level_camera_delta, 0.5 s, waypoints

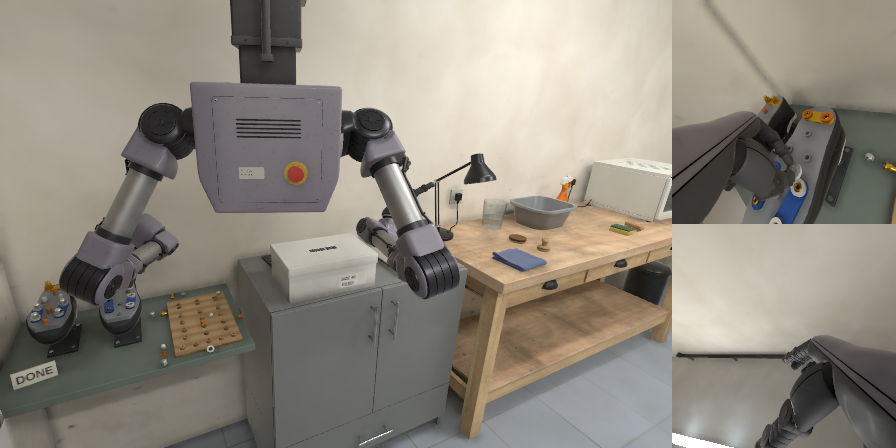R 254 246 1137, 72 -68 11, -50 -41 76, 96, tips 15 -12 123, 26 105 124, 5 106 125, -16 106 122, -40 102 103. L -630 602 1058, 0 100 2, 100 0 -10, 0, tips 15 -37 123, 21 -56 124, 5 -44 64, -12 -42 56, -28 -39 51. Base. Camera 813, 1 34 94, 100 -3 0

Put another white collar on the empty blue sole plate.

R500500500500500500500 L460505463499451500500t501491497i499508497m500500500r500500501l500500500
